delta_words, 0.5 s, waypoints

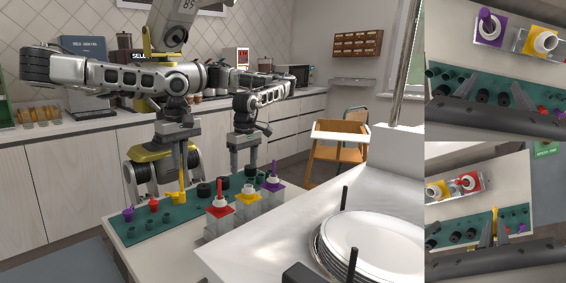R -91 262 647, 0 100 0, -80 0 -60, 9. L 96 337 789, 0 100 0, -80 0 -60, 72. Base. Camera 1279, -1 30 95, 100 2 0

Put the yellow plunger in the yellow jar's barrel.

R right 166 up 55 away 19 tipaway 0 close 9 L right 38 down 43 away 180 tipaway 0
